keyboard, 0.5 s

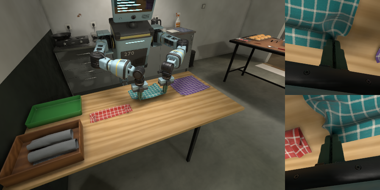R -42 614 816, -2 100 4, 94 0 33, 2. L 155 616 894, -2 100 5, 94 0 35, 3. Base. Camera 681, -2 59 81, 100 4 0

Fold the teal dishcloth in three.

R> a12 r41 w35 x2 L> a12 r41 w34 z3
